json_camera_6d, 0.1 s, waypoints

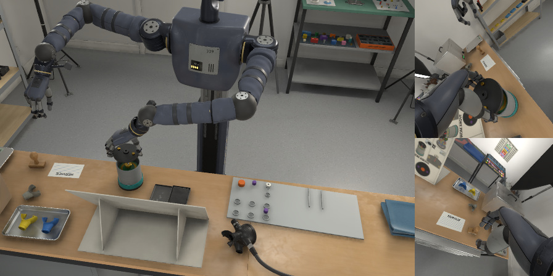R -623 -104 1420, -4 75 66, -27 63 -73, 31, tips 14 24 124, 24 70 125, 6 70 125, -10 40 66, -21 39 59. L -302 51 1366, -3 75 66, 99 12 -8, 89, tips 16 6 125, 21 -99 125, 4 -99 125, -12 -95 121, -28 -95 107. Base. Camera 1112, 3 -75 -66
{"right": {"position": [-0.623, -0.104, 1.420], "rotation": [0.963, 0.203, -0.177, -0.267, 0.633, -0.727], "gripper": 0.031, "thumb": [0.014, 0.024, 0.124], "index": [0.024, 0.070, 0.125], "middle": [0.006, 0.070, 0.125], "ring": [-0.010, 0.040, 0.066], "little": [-0.021, 0.039, 0.059]}, "left": {"position": [-0.302, 0.051, 1.366], "rotation": [0.137, -0.652, 0.745, 0.990, 0.116, -0.081], "gripper": 0.089, "thumb": [0.016, 0.006, 0.125], "index": [0.021, -0.099, 0.125], "middle": [0.004, -0.099, 0.125], "ring": [-0.012, -0.095, 0.121], "little": [-0.028, -0.095, 0.107]}, "base": [0.000, 0.000, 0.000]}

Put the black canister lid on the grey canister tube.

{"right": {"position": [-0.623, -0.103, 1.420], "rotation": [0.965, 0.195, -0.176, -0.261, 0.631, -0.731], "gripper": 0.031, "thumb": [0.014, 0.024, 0.124], "index": [0.024, 0.070, 0.125], "middle": [0.006, 0.071, 0.125], "ring": [-0.010, 0.040, 0.066], "little": [-0.021, 0.039, 0.059]}, "left": {"position": [-0.302, 0.055, 1.368], "rotation": [0.141, -0.638, 0.757, 0.990, 0.111, -0.091], "gripper": 0.075, "thumb": [0.016, -0.014, 0.127], "index": [0.020, -0.086, 0.127], "middle": [0.004, -0.092, 0.126], "ring": [-0.012, -0.094, 0.122], "little": [-0.028, -0.096, 0.107]}, "base": [0.000, 0.000, 0.000]}
